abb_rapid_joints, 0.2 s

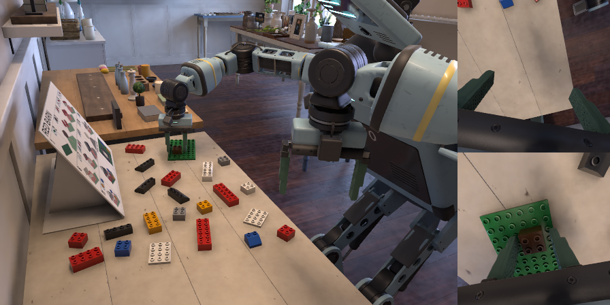R joints 129 63 -110 84 94 -75 -50, 545 -465 25, 0 0 -100, 94 -35 0, 45. L joints 144 45 -92 104 -73 99 -61, 494 218 239, 0 0 -100, -85 52 0, 110. Torso joints 309. Base. Camera 864 623 561, -39 -81 -44, -91 42 3
T_ROB_R: MoveAbsJ [129.2,63.3,-110.4,83.8,94.5,-75.1,-50.2], vmax, fine, tool0;
T_ROB_R: g_MoveTo 45.4;
T_ROB_L: MoveAbsJ [143.8,45.3,-91.6,104.5,-72.7,98.6,-61.1], vmax, fine, tool0;
T_ROB_L: g_MoveTo 110.0;
Set_torso [309.2];
Set_base [0.0,0.0,0.0];

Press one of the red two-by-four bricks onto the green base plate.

T_ROB_R: MoveAbsJ [130.8,62.1,-108.9,84.2,94.9,-78.1,-53.6], vmax, fine, tool0;
T_ROB_L: MoveAbsJ [143.7,45.3,-91.6,104.4,-72.7,98.6,-61.1], vmax, fine, tool0;
